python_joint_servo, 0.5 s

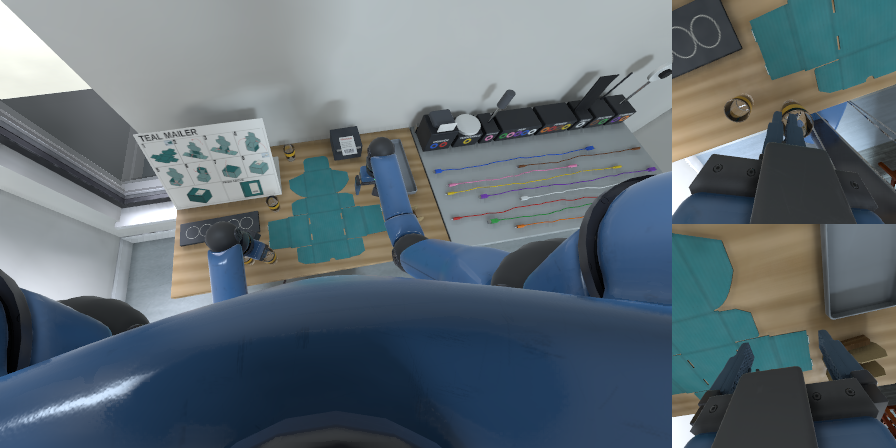R joints -3 16 77 0 -93 3, 535 -195 873, 0 0 -100, 0 -100 0, 94. L joints 4 -21 124 7 -98 -29, 326 203 918, 10 -12 -99, -45 -89 6, 8. Torso joints 789. Base. Camera 86 -7 1690, 37 -5 -93, -12 -99 0
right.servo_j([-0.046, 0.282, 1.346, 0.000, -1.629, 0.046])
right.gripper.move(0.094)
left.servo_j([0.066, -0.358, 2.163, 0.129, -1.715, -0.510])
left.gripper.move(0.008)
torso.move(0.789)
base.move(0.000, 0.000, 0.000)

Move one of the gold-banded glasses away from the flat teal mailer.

left.servo_j([0.296, -0.327, 2.190, 0.150, -1.805, -0.724])
left.gripper.move(0.006)
